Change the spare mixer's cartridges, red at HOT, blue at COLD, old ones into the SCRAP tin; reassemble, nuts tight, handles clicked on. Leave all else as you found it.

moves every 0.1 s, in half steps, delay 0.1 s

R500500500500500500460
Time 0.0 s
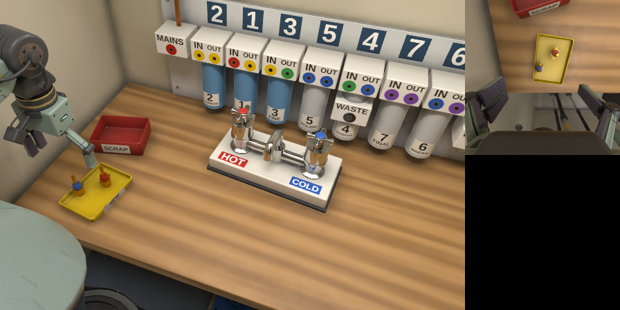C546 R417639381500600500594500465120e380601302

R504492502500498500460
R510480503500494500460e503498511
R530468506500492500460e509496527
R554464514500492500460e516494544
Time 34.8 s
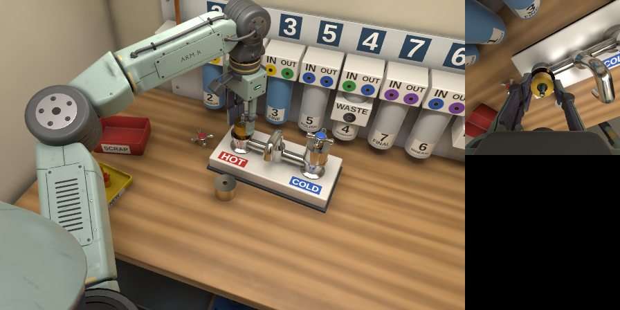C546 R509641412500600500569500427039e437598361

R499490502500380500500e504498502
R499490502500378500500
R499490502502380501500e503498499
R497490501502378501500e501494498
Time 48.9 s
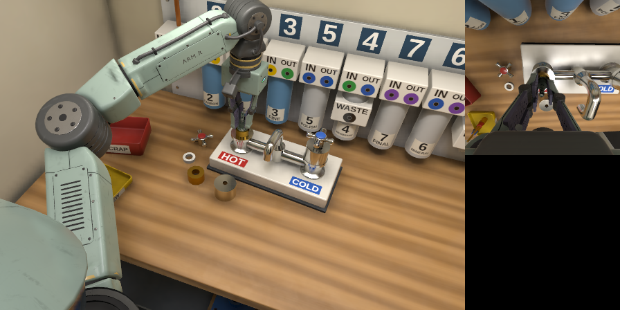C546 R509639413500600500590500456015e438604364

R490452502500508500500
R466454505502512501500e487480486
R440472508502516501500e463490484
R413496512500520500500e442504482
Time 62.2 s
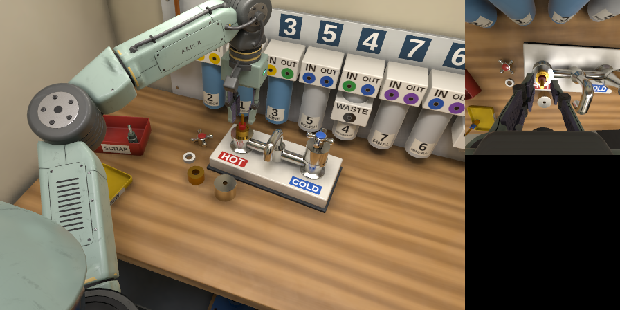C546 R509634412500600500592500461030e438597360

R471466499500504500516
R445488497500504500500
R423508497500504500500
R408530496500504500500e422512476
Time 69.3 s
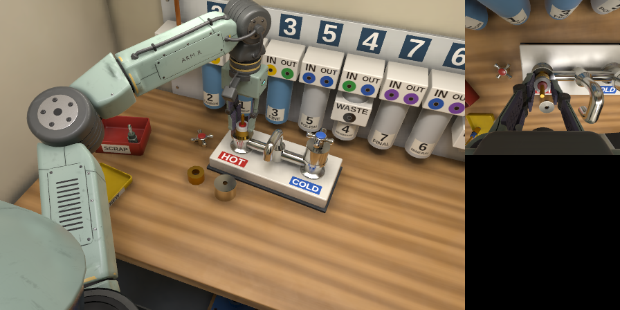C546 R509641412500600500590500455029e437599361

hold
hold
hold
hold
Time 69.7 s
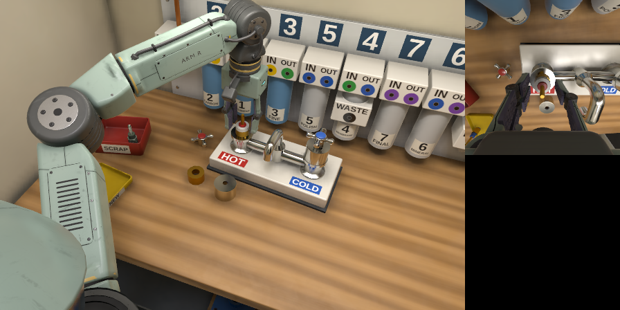C546 R509642413500600500590500455046e437599361

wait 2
R500486500
R500468500
R500448500
R498440499
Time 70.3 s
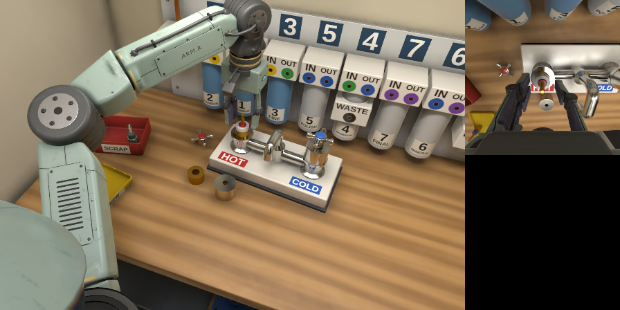C546 R509637412500600500590500455046e437598361

R490446493e505472487
R479464485500500500508
R457486474
R439504462500502500500
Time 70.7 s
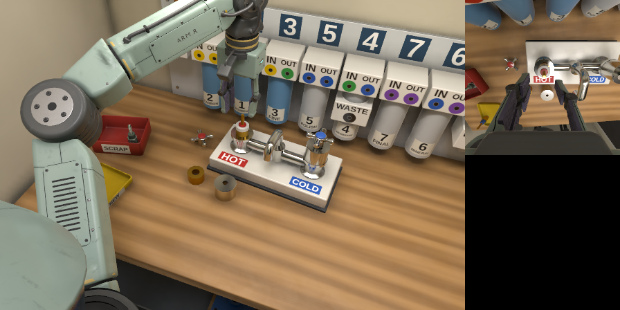C546 R506628410500600500590500455048e438593359

R425524453e413506464
R421542448e406512459
R426562451e412524462
R438574459497502501500e424532468
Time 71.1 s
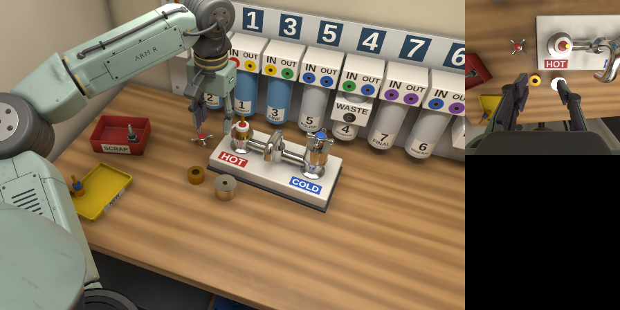C546 R491634401500600501589500455054e421594351

R455580470e442534477
R472572481
R483560489500502500500
R492542494500502500500
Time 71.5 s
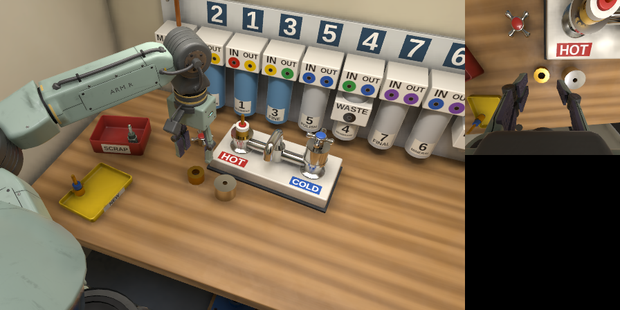C546 R482651395500600500588500453054e406602346

R496524498
R500512500
R500506500
hold
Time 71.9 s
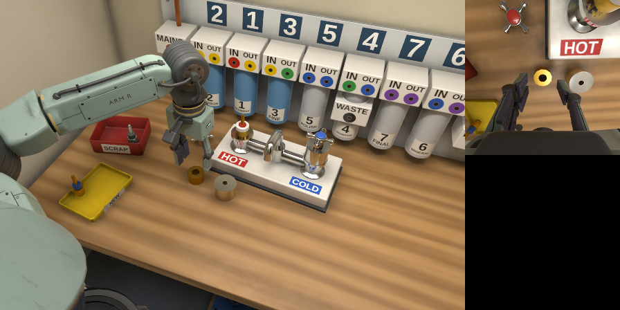C546 R481654395500600500588500453054e406604346

hold
hold
R500512500
R502524501
R502536501
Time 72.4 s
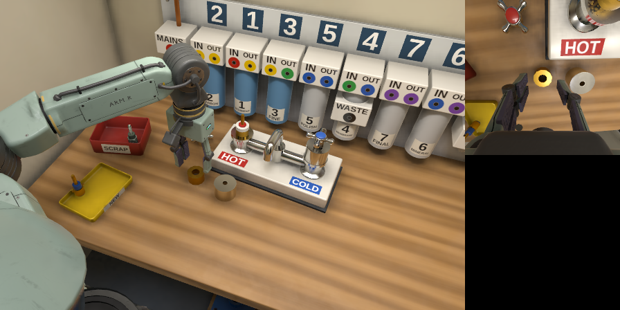C546 R481656395500600500588500453054e405605347

R500542500e496512503
R500538500
R500526500
R500516500
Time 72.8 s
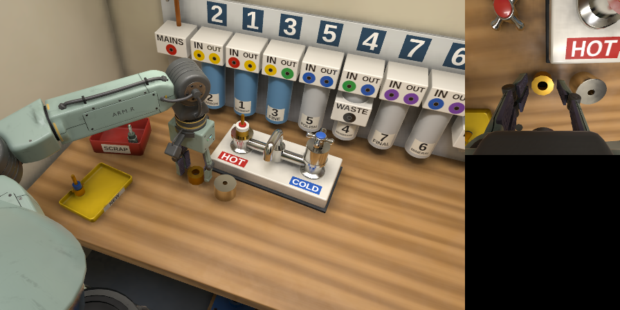C546 R481664395500600500588500453054e405607347

R500510500
hold
hold
R500500500500500500460
R500500500500500500460
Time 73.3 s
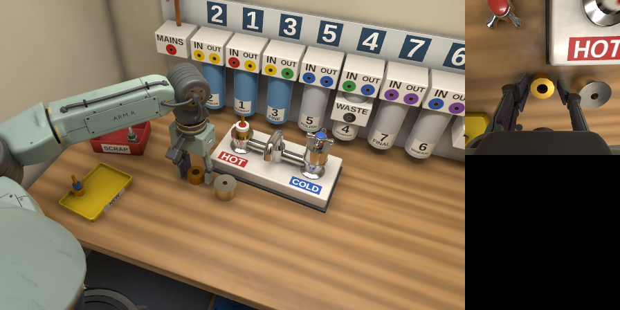C546 R482666395500600500588500453054e404609348

R500500500500500500460
R500500500500500500460
R500500500500500500460
R500500500500500500490
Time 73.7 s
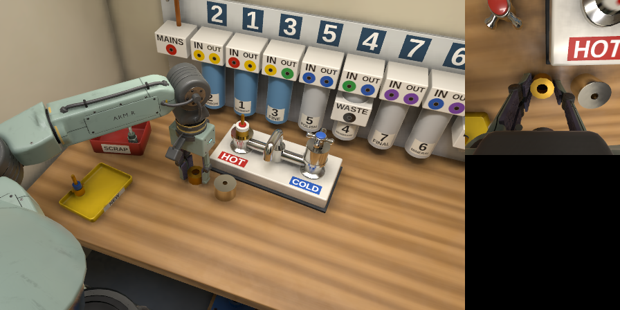C546 R482666395500600500588500453040e404609348

R500500500500500500490
R500500500500500500490
hold
hold
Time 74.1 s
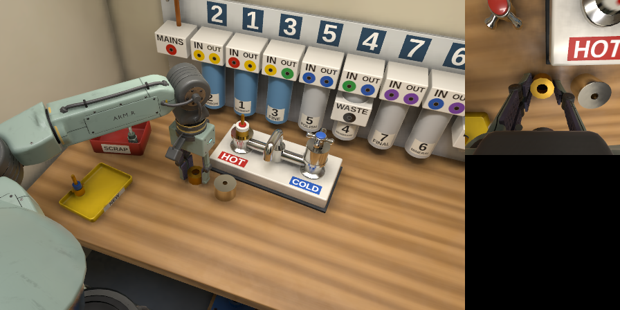C546 R482666395500600500588500453039e404609348

hold
hold
R500484500
R500466500
R500440500500494500500
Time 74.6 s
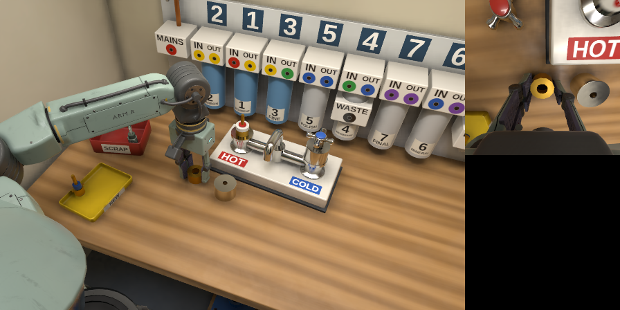C546 R481664395500600500588500453039e404609348

R500426500500484500500e512458490
R504420502500454500500e517450489
R508426506500420500500e521466499
R517432511500404500500e528474507
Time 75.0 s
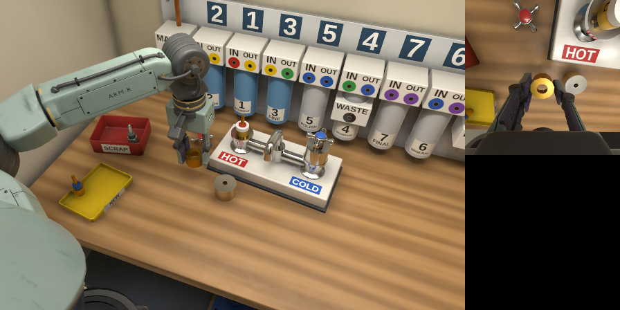C546 R482649395500600500597500474039e407601346

R523434516500398500500e535478515
R532440521500398500500e543476517
R537448524500400500500e548482525
R544456529500398500500e554482525
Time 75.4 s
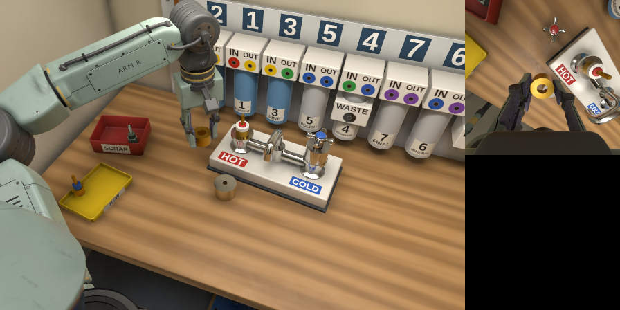C546 R487635399500600500589500546039e413596348

R549466532502400501500e559490530
R553476534502400501500e562484525
R554484534502400501500e562492525
R550492534501402498500e555500524
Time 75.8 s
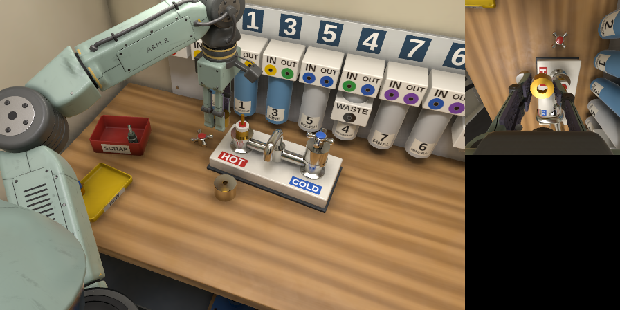C546 R498629405500600500536501593039e426593354

R544498529501412498500
R536500525500444500500
R530500520502478501500
R522500514
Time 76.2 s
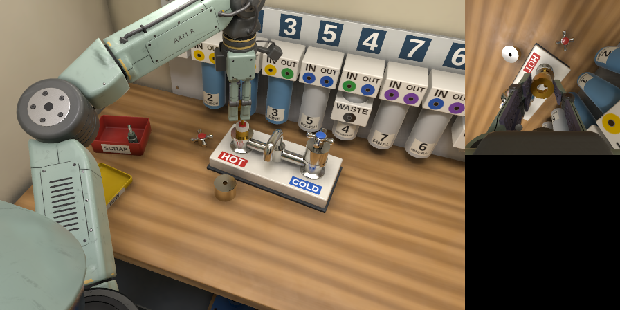C546 R507628411500600499486501599039e437593358

R512500508
hold
hold
hold
R500510500
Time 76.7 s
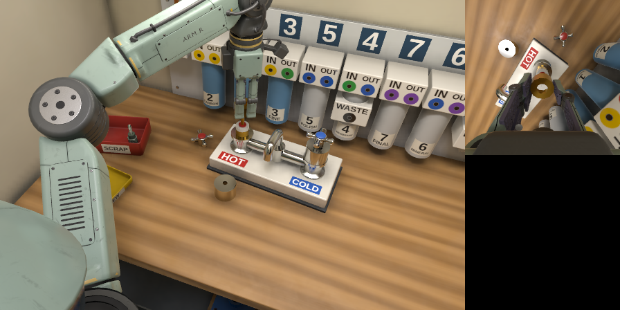C546 R509628412500600500485500599039e440593359

R500524500
R500538500
R500544500
R500540500e487512503
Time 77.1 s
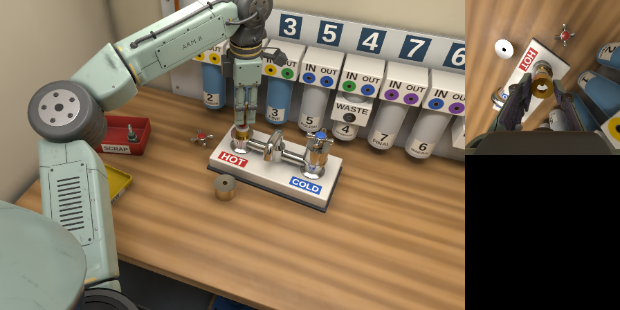C546 R509634413500600500485500599039e439595360

R498532499
R498526499
R500522500
R502516501
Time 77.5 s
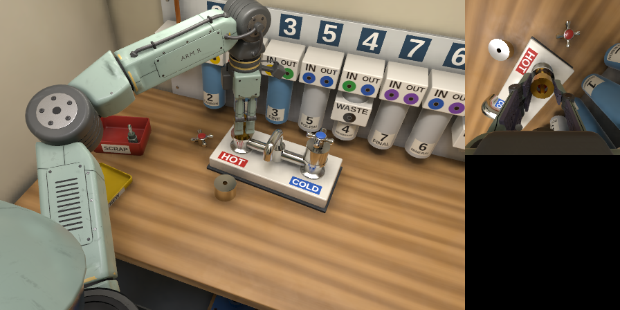C546 R509641412500600500486500599039e437597361

R500510500500508500500
R500504500500548500500
R500504500500590500500e498518508
R500504500500614500500
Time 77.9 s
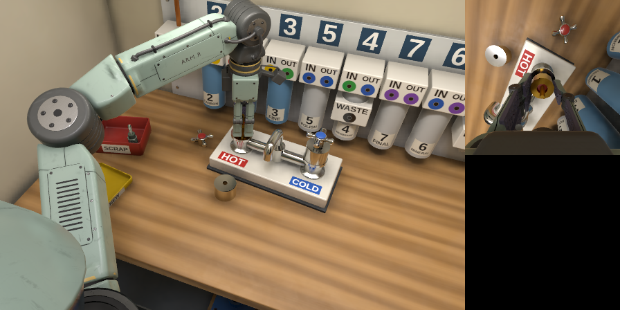C546 R509642412500600500507500600039e437600362

R500504500500620500500e498522508
R500504500500618500500
R500504500500618500500e500522509
R500504500500618500500
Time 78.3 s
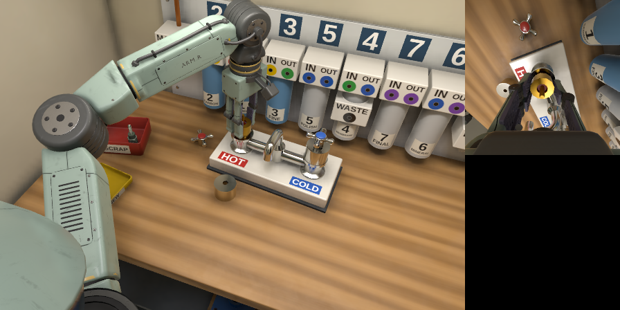C546 R509642412500600500579500561039e437604363

R500504500500620500500e501520507
R500504500500620500500
R500504500500620500500e500514504
R500504500500620500500e498496499
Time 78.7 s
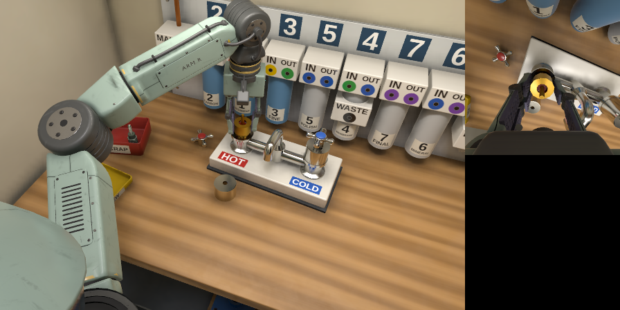C546 R509642412500600500596500470039e437609365

R500504500500618500500e498496499
R500504500500620500500e499506502
R500504500500622500500e501506503
R500504500500618500500e499494497
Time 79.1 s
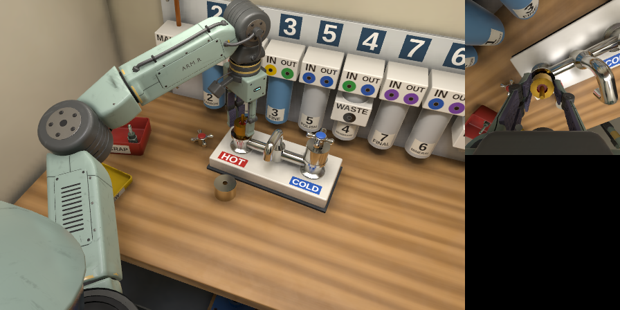C546 R509642412500600500551500414039e437608365

R500504500500620500500e500498500
R500504500500618500500
R500504500500620500500e500500500
R500504500500620500500e497490496
